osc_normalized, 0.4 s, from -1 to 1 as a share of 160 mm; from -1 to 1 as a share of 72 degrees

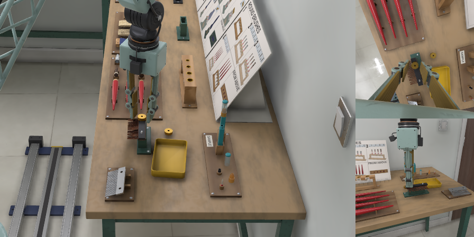R 617 -446 88, 0 0 -100, -41 -91 0, 42. Base. Camera -917 -412 1136, 82 -8 -57, -6 -100 5

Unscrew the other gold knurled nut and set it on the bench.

[0.001, 0.000, -0.009, 0.000, 0.000, 0.000, 0.83, 0.000, 0.000, 0.000]
